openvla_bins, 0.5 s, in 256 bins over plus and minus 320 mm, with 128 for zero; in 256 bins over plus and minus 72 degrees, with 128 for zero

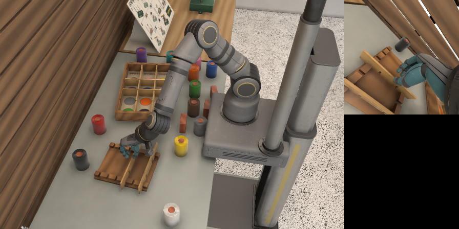R -149 147 1264, 0 70 71, -96 -19 19, 12, tips 13 27 104, 18 52 105, 3 52 105. Base. Camera 1878, 0 -70 -71

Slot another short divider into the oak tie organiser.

128 133 133 128 128 128 39 128 128 128 128 128 128 128 128 128 128 128 128
